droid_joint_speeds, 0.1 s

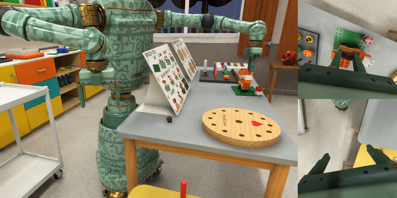R joints 111 91 -118 132 -129 92 -123, 333 -388 851, -1 0 -100, 68 74 0, 110. L joints 98 45 -98 53 -114 97 8, 610 433 869, -1 -1 -100, 50 -87 0, 31. Torso joints 262. Base. Camera 896 -775 1110, -61 71 -35, 76 65 -1

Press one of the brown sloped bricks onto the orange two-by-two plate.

[0.00, 0.01, 0.00, 0.00, 0.00, 0.00, -0.01, 0.00, 0.01, 0.00, 0.01, 0.01, 0.00, 0.01, 0.01, 0.63, 0.000, 0.000, 0.000, 0.00]
